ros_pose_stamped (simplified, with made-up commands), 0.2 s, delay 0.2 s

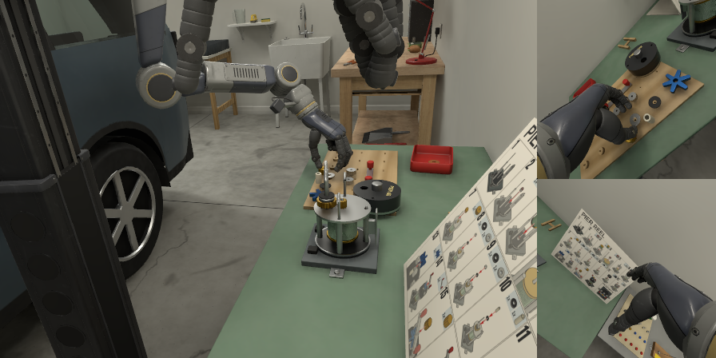R 369 -392 1248, 0 0 -100, 100 0 0, 96, tips 15 -12 123, 21 106 124, 4 106 125, -13 107 122, -28 104 102. L 433 275 898, 2 -1 -100, -92 40 -2, 35, tips 15 -22 125, 24 -71 125, 7 -72 125, -10 -40 66, -22 -39 59. Base. Camera 387 -644 1288, -11 90 -42, 99 8 -8
right_pose: {position: {x: 0.3690, y: -0.3923, z: 1.2480}, orientation: {x: -0.707, y: -0.707, z: 0.001, w: 0.002}}
right_gripper: {position: 0.0960}
right_thumb: {thumb_x: 0.0149, thumb_y: -0.0120, thumb_z: 0.1231}
right_index: {index_x: 0.0211, index_y: 0.1056, index_z: 0.1242}
right_middle: {middle_x: 0.0039, middle_y: 0.1063, middle_z: 0.1253}
right_ring: {ring_x: -0.0126, ring_y: 0.1067, ring_z: 0.1216}
right_little: {little_x: -0.0282, little_y: 0.1044, little_z: 0.1022}
left_pose: {position: {x: 0.4327, y: 0.2755, z: 0.8981}, orientation: {x: -0.549, y: 0.836, z: -0.008, w: 0.004}}
left_gripper: {position: 0.0348}
left_thumb: {thumb_x: 0.0150, thumb_y: -0.0217, thumb_z: 0.1245}
left_index: {index_x: 0.0241, index_y: -0.0712, index_z: 0.1250}
left_middle: {middle_x: 0.0067, middle_y: -0.0718, middle_z: 0.1254}
left_ring: {ring_x: -0.0095, ring_y: -0.0399, ring_z: 0.0661}
left_little: {little_x: -0.0217, little_y: -0.0391, little_z: 0.0592}
base: {forward: 0.0000, left: 0.0000, turn_left: 0.000}

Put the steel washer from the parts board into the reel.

right_pose: {position: {x: 0.3688, y: -0.3926, z: 1.2479}, orientation: {x: -0.707, y: -0.707, z: 0.000, w: 0.002}}
left_pose: {position: {x: 0.4322, y: 0.2743, z: 0.8918}, orientation: {x: -0.549, y: 0.836, z: -0.007, w: 0.005}}
left_gripper: {position: 0.0351}
left_thumb: {thumb_x: 0.0152, thumb_y: -0.0216, thumb_z: 0.1245}
left_index: {index_x: 0.0241, index_y: -0.0706, index_z: 0.1250}
left_ring: {ring_x: -0.0095, ring_y: -0.0398, ring_z: 0.0661}
left_little: {little_x: -0.0216, little_y: -0.0391, little_z: 0.0587}
